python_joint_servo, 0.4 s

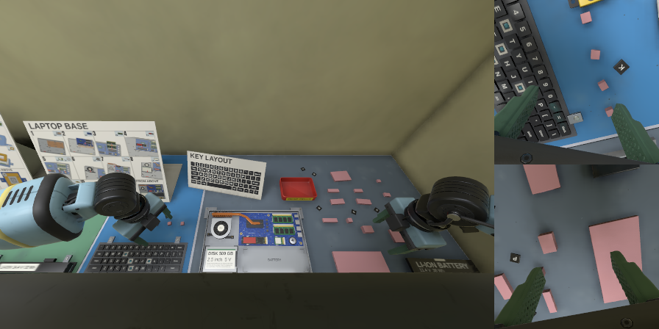R joints 79 88 -79 131 -106 74 -45, 318 -395 92, 0 0 -100, -100 0 0, 75. L joints 82 65 -84 129 66 -81 125, 348 279 63, -1 0 -100, 86 -50 -1, 84. Torso joints 440. Base. Head 0 50. Camera 171 0 586, 64 0 -77, 0 -100 0
right.servo_j([1.382, 1.529, -1.385, 2.282, -1.856, 1.288, -0.779])
right.gripper.move(0.075)
left.servo_j([1.435, 1.133, -1.474, 2.251, 1.158, -1.422, 2.182])
left.gripper.move(0.084)
torso.move(0.440)
base.move(0.000, 0.000, 0.000)
head.move(-0.001, 0.879)

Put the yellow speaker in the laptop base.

left.servo_j([1.414, 1.250, -1.392, 2.059, 1.254, -1.355, 2.292])
head.move(0.000, 0.878)
